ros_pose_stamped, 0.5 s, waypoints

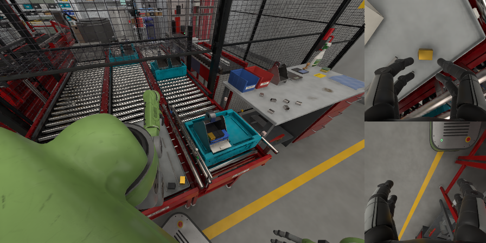R 355 -291 43, 0 0 -100, 0 100 0, 126, tips 18 -74 147, 18 74 147, -18 74 147, -18 -74 147. L 399 582 73, 0 0 -100, 94 35 0, 47, tips 18 32 147, 18 -32 147, -18 -32 147, -18 32 147. Base. Head 43 46. Camera 91 56 727, 51 47 -72, 68 -73 0
right_pose: {position: {x: 0.3545, y: -0.2910, z: 0.0432}, orientation: {x: 0.000, y: -1.000, z: 0.000, w: 0.001}}
right_gripper: {position: 0.1261}
right_thumb: {thumb_x: 0.0184, thumb_y: -0.0738, thumb_z: 0.1467}
right_index: {index_x: 0.0184, index_y: 0.0737, index_z: 0.1467}
right_middle: {middle_x: -0.0184, middle_y: 0.0737, middle_z: 0.1467}
right_ring: {ring_x: -0.0184, ring_y: -0.0737, ring_z: 0.1467}
left_pose: {position: {x: 0.3987, y: 0.5825, z: 0.0729}, orientation: {x: 0.569, y: 0.823, z: 0.000, w: 0.001}}
left_gripper: {position: 0.0472}
left_thumb: {thumb_x: 0.0184, thumb_y: 0.0317, thumb_z: 0.1466}
left_index: {index_x: 0.0184, index_y: -0.0315, index_z: 0.1467}
left_middle: {middle_x: -0.0184, middle_y: -0.0319, middle_z: 0.1467}
left_ring: {ring_x: -0.0184, ring_y: 0.0318, ring_z: 0.1469}
base: {forward: 0.0000, left: 0.0000, turn_left: 0.000}
head: {pan: 0.750, tilt: 0.799}

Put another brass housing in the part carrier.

right_pose: {position: {x: 0.3545, y: -0.2909, z: 0.0432}, orientation: {x: 0.000, y: -1.000, z: 0.000, w: 0.001}}
left_pose: {position: {x: 0.3977, y: 0.5829, z: 0.0288}, orientation: {x: 0.572, y: 0.821, z: 0.000, w: 0.003}}
left_thumb: {thumb_x: 0.0184, thumb_y: 0.0313, thumb_z: 0.1465}
left_index: {index_x: 0.0184, index_y: -0.0322, index_z: 0.1466}
left_middle: {middle_x: -0.0184, middle_y: -0.0320, middle_z: 0.1467}
left_ring: {ring_x: -0.0184, ring_y: 0.0319, ring_z: 0.1468}
base: {forward: 0.0000, left: 0.0001, turn_left: 0.000}
